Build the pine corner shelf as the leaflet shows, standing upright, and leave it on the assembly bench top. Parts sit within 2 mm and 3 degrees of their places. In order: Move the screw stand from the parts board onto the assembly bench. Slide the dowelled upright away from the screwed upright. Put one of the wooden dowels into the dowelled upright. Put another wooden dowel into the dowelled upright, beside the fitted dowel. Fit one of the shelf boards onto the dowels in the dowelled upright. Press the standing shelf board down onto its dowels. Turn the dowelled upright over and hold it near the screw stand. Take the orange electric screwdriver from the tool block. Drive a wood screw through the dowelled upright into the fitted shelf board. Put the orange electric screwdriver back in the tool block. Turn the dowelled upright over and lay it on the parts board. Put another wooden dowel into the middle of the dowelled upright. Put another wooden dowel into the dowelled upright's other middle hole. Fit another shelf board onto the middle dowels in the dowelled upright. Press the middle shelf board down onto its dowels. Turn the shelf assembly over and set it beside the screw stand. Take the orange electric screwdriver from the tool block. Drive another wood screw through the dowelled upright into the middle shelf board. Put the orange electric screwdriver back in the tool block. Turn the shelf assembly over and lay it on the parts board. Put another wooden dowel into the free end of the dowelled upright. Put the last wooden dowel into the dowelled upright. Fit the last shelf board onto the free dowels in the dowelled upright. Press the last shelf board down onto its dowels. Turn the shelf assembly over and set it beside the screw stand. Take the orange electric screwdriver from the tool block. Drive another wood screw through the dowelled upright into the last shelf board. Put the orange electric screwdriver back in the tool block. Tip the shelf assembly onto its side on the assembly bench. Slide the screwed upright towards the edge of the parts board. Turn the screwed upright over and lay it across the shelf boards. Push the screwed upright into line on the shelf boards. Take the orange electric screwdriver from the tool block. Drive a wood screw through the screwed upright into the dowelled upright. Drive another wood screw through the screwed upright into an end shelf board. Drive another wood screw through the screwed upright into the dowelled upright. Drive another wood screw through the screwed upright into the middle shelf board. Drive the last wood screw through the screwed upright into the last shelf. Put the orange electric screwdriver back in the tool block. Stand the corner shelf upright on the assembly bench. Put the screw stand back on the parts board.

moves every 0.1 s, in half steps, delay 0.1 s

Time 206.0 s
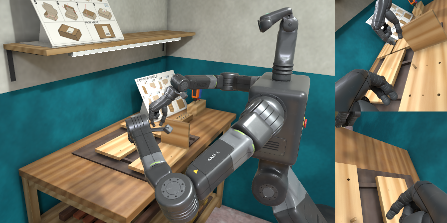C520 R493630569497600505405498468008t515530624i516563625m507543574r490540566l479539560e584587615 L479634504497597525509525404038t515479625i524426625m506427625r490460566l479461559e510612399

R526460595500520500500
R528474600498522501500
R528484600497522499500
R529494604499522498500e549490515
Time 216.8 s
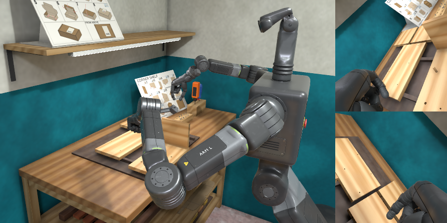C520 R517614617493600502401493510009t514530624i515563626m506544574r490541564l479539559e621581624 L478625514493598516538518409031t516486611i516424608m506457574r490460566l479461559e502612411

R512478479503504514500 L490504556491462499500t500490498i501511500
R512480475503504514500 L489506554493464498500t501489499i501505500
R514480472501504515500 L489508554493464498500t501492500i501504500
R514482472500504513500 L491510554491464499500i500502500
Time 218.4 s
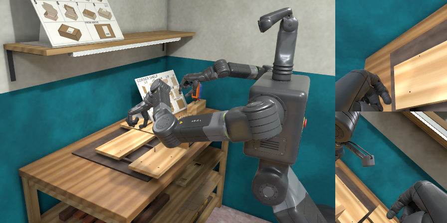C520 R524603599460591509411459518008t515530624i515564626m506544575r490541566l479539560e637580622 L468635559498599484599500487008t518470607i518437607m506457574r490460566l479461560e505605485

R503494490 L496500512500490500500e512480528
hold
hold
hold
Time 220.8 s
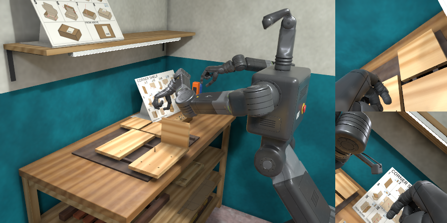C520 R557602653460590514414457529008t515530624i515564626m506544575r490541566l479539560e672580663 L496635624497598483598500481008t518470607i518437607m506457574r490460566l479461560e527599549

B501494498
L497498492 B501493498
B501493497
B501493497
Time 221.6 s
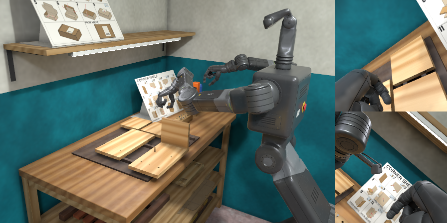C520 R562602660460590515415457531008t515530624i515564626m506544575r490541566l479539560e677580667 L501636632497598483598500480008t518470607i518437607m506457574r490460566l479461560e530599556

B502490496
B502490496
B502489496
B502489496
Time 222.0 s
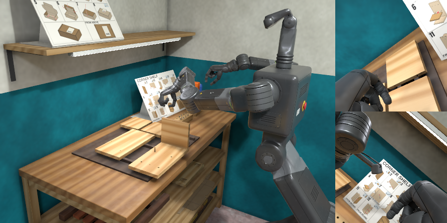C520 R566602665460590515415457532008t515530624i515564626m506544575r490541566l479539560e680580671 L504635638496598483598500479008t518470607i518437607m506457574r490460566l479461560e532599561

B501489496
B501489496
B501489496
B502490496
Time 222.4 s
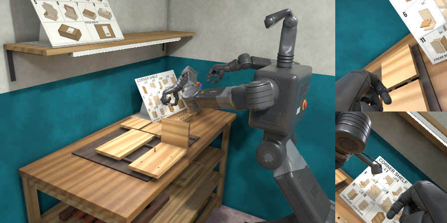C520 R569602670460590516416457533008t515530624i515564626m506544575r490541566l479539560e684580674 L507635643496598483597500477008t518470607i518437607m506457574r490460566l479461560e534599566

B502490497
B502490497
B501490497
B501491496
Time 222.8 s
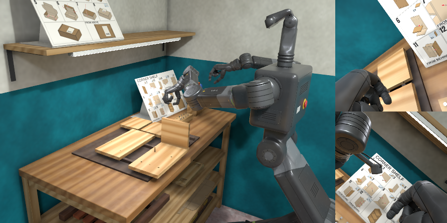C520 R572602674461590516416457534008t515530624i515564626m506544575r490541566l479539560e687580677 L510636648496598483597500477008t518470607i518437607m506457574r490460566l479461560e537599571

B501492497
B501493497
R499498496 B501493498
B501494498
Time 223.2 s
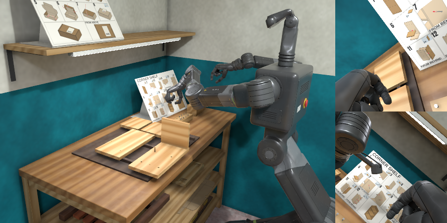C520 R575602678461590517416457534008t515530624i515564626m506544575r490541566l479539560e690580680 L513635652496598483597500476008t518470607i518437607m506457574r490460566l479461560e538599575

B501495498
B501496498
B501496498
hold
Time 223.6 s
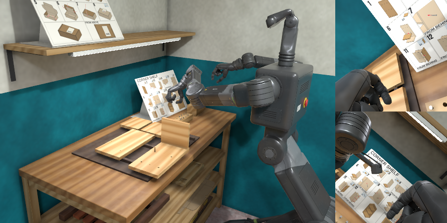C520 R577602680461590517417457535008t515530624i515564626m506544575r490541566l479539560e692580681 L514635655496598483597500475008t518470607i518437607m506457574r490460566l479461560e540599578

B500498500
hold
hold
hold
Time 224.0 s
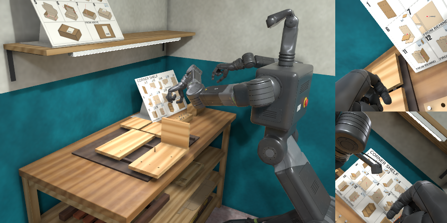C520 R578602681461590517417457535008t515530624i515564626m506544575r490541566l479539560e693580682 L515635656496598483597500475008t518470607i518437607m506457574r490460566l479461560e540599578

hold
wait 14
B500500496
B500502484
B499504466
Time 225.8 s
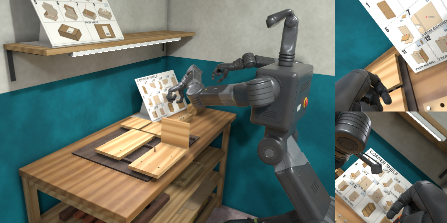C520 R578602681461590517417457536008t515530624i515564626m506544575r490541566l479539560e693580682 L515636657496598483597500474008t518470607i518437607m506457574r490460566l479461560e540599579

B498506450
B498506440
B499507439
B499506446
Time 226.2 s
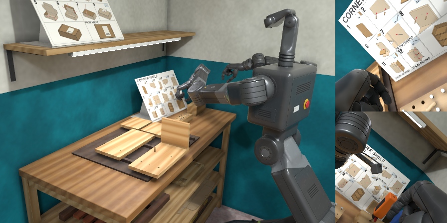C520 R596602685464590523423457548008t515530624i515564626m506544575r490541566l479539560e708580670 L530635670493598484592500460008t518470607i518437607m506457574r490460566l479461560e542600588

B499505458
B499502476
hold
hold
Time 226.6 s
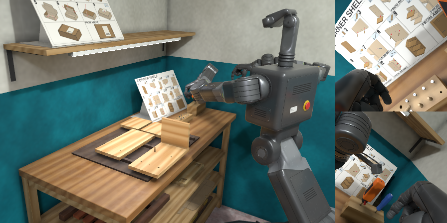C520 R609602686466590527429457555008t515530624i515564626m506544575r490541566l479539560e720580658 L541635679491598485587500450008t518470607i518437607m506457574r490460566l479461560e546599597

hold
hold
hold
hold
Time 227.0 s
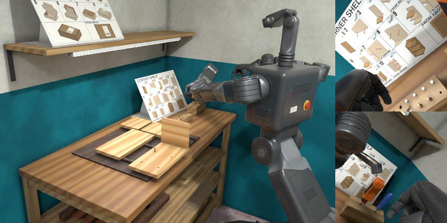C520 R608602686467590526429457555008t515530624i515564626m506544575r490541566l479539560e720580658 L541635679491598485587500451008t518470607i518437607m506457574r490460566l479461560e546599597

hold
hold
L483512493500494500500e495498498
L466528486500488500500e485498493
L449542480500482500500e477496489
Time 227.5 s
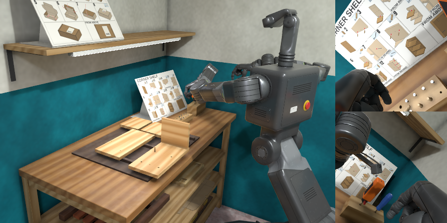C520 R609602686466590526429457555008t515530624i515564626m506544575r490541566l479539560e720580658 L540636678492598485588500452008t518470607i518437607m506457574r490460566l479461560e546599597

L442552480500480500500e480494490
L447556482500480500500e487494494
L461558486502482499500e496498499
L478552491502486499500e505500502
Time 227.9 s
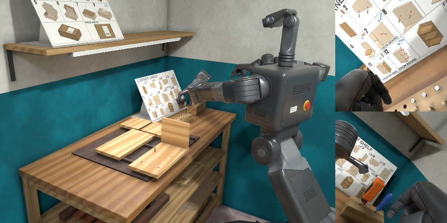C520 R608602686467590526428457555008t515530624i515564626m506544575r490541566l479539560e720580658 L529647675494598483593500464008t518470607i518437607m506457574r490460566l479461560e541598595

L492540494500492500500e513500506
L499522496e510500505
Le503500503
hold
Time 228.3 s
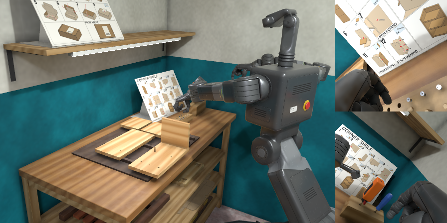C520 R609602686466590527429457555008t515530624i515564626m506544575r490541566l479539560e720580658 L526656674495598483596500471008t518470607i518437607m506457574r490460566l479461560e543599596

hold
L498512494
L495526491503502501500
L494532489
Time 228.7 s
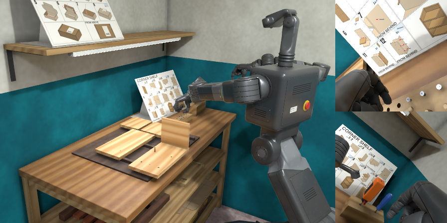C520 R608602686466590527429457555008t515530624i515564626m506544575r490541566l479539560e720580658 L526657674495598483596500471008t518470607i518437607m506457574r490460566l479461560e542599596

L496530489500502500500
L499528492
L499524496
hold
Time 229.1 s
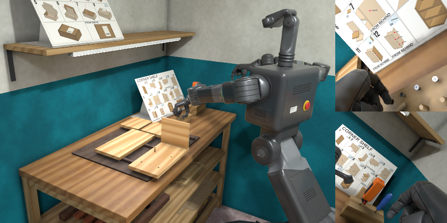C520 R608602686466590526428457555008t515530624i515564626m506544575r490541566l479539560e720580658 L525664672495598484595500470008t518470607i518437607m506457574r490460566l479461560e542603594

L501502497
hold
hold
hold
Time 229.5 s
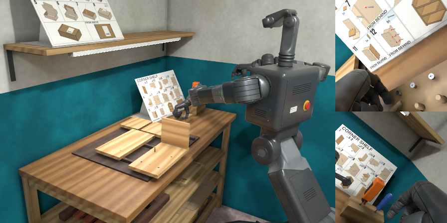C520 R609602686466590526429457555008t515530624i515564626m506544575r490541566l479539560e720580658 L525666672494598483595500470008t518470607i518437607m506457574r490460566l479461560e543604594

L499498498
L499500498
hold
L499500498
L499502498
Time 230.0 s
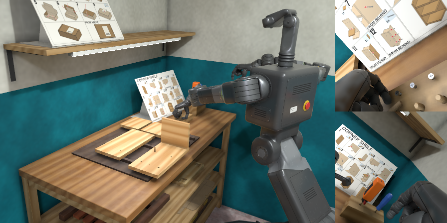C520 R608602686466590526429457555008t515530624i515564626m506544575r490541566l479539560e720580658 L525667672495598484595500470008t518470607i518437607m506457574r490460566l479461560e543604594

hold
Li499499501
hold
hold
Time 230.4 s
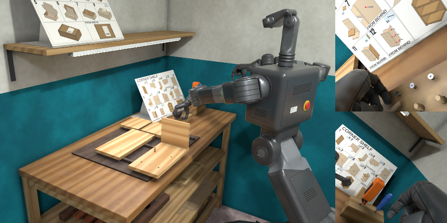C520 R609602686466590527429457555008t515530624i515564626m506544575r490541566l479539560e720580658 L525667672494599484595500469008t517470606i518437607m506457574r490460566l479461560e543604594

Lt500495500i500503501
Li500504501
hold
Lt500503500i500504501
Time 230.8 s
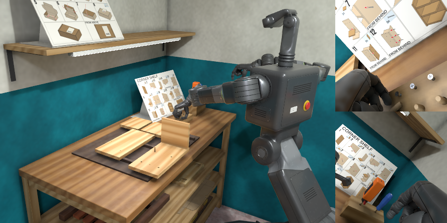C520 R608602686466590526429457555008t515530624i515564626m506544575r490541566l479539560e720580658 L525667672494599484595501470003t517466606i518439607m506457574r490460566l479461560e543604594

L502500495i500505501
hold
Li501505500
Li501505500
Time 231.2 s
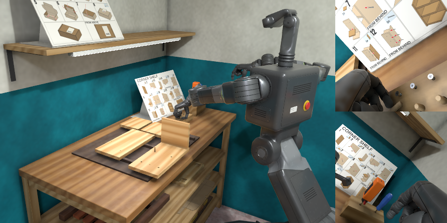C520 R608602686466590526429457555008t515530624i515564626m506544575r490541566l479539560e720580658 L525666672494599484595501470004t517469606i518444608m506457574r490460566l479461560e543604594

Li501505500
Lt500497499i500501499m500500499r500500499l500500499
Lt500494498i500502498m500500497r500500497l501500497
Li500502498
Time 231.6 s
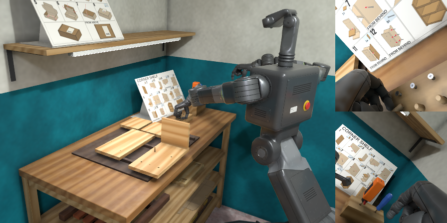C520 R608602686466590526429457555008t515530624i515564626m506544575r490541566l479539560e720580658 L525667672494599484595500470001t517468606i519448607m506457574r490460566l478461559e543604594

Lm500500497r500500497
L499500496m500500497r500500497l501500497
Lm500500497
Lm500500497r500500497
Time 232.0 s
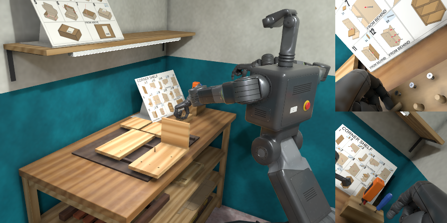C520 R609602686466590527429457555008t515530624i515564626m506544575r490541566l479539560e720580658 L526667672494599484595500469000t517465606i519447607m506457570r490460562l479461556e543604594

Lm500500497r500499497l500499498
hold
Lm500499498
Lm500499498r499499499l500499499
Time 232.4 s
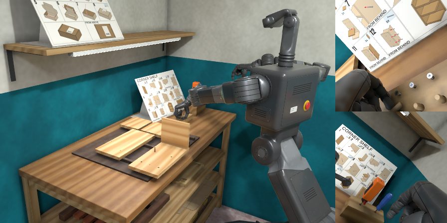C520 R609602686466590527429457555008t515530624i515564626m506544575r490541566l479539560e720580658 L526667672494599484595500469000t517465606i519447607m506457566r490459559l479460553e543604594

R499494496 L499488496
R499488496 L499472496
R499480496 L497452497504502499500t500500499r500499499
R499476496 L499444496504504494500i500502499m500500501r500499500l500500501
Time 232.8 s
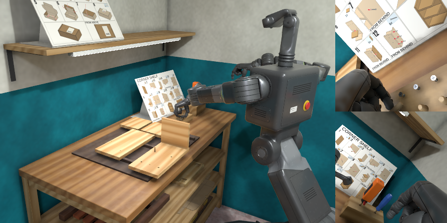C520 R608601686466590526428457555008t515530624i515564626m506544575r490541566l479539560e720580658 L525663672495599484595500469000t517465606i519447607m506456565r490459558l478459553e542603594

R496474495499502498500 L498452494510506486500m500500502r500500501
R492472494499504498500 L498466494516512480500m500500503r500500502
R482472491499504498500 L496478495521514474500t500499500i500502499l501501501
R472476486497504499500 L496480495520514472500
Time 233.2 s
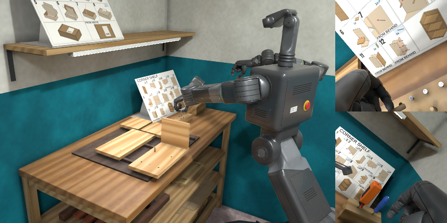C520 R607596686468591526429458557008t515530624i515564626m506544575r490541566l479539560e718579660 L525655672504600493593493463000t518466606i519447607m506456567r490458559l478459554e533601589

R463480483497504499500 L498478494522514471500e455506454
R458486483497506497500 L500478494522514471500e458506453
R455490480499506496500 L500478494522514471500
R453496480499506496500 L500480494522512471500
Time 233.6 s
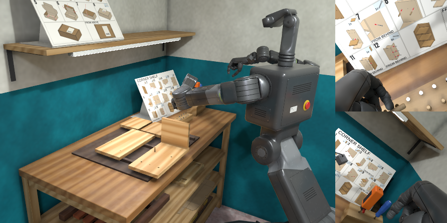C520 R600592683470592526430461560008t515530624i515564626m506544575r490541566l479539560e708579666 L526651672525597506586481452000t518465606i519447607m506456567r490458560l479460554e523603579

R450498479497504499500 L500480494524512471500
R452500478497504499500 L502480495523510473500
R452502478499506496500 L502478495524510473500
R453504480499506496500 L504478494524510471500i501503499r500500501
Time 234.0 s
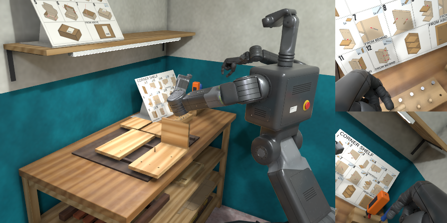C520 R590593679472593525432463563008t515530624i515564626m506544575r490541566l479539560e695580672 L527646672544588519577474442000t518465606i519447607m506456567r490458560l479460554e518606570

R450506479497506499500e438496515 L502480493524510471500
R450508479497506499500 L506478494524508473500
R453506480499506496500 L506476494525508474500
R455508480497506497500 L509476495527506474500
